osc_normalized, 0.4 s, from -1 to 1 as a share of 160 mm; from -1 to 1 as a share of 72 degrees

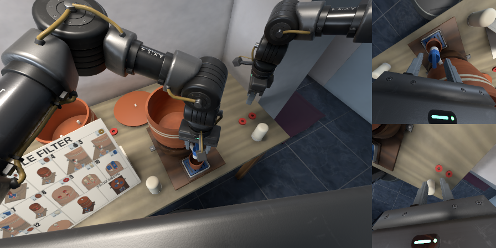R 540 -311 192, 0 0 -100, 91 -41 0, 30. L 365 -80 179, 0 0 -100, 36 93 0, 53. Base. Head -7 57. Camera 119 -10 716, 54 -7 -84, -13 -99 0

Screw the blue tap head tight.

[0.000, 0.000, 0.000, 0.000, 0.000, 0.000, 0.45, 0.002, -0.005, -0.002, 0.001, -0.002, 0.680, 0.04, 0.000, 0.000, 0.000, 0.000, 0.000]
